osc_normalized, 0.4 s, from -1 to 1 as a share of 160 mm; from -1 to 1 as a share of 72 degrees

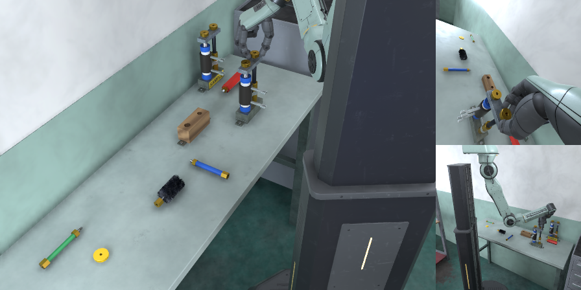R 526 179 223, 0 0 -100, -8 100 0, 25, tips 20 33 149, 31 77 150, 8 76 150, -13 48 79. Base. Camera -738 289 952, 75 1 -66, -1 -100 -3

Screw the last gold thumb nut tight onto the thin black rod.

[0.000, 0.000, 0.000, 0.003, 0.002, 0.004, 0.88, 0.006, 0.098, -0.024, -0.005, -0.008, -0.012, 0.000, -0.026, -0.012, 0.000, -0.001, -0.018, 0.000, 0.000, 0.000]
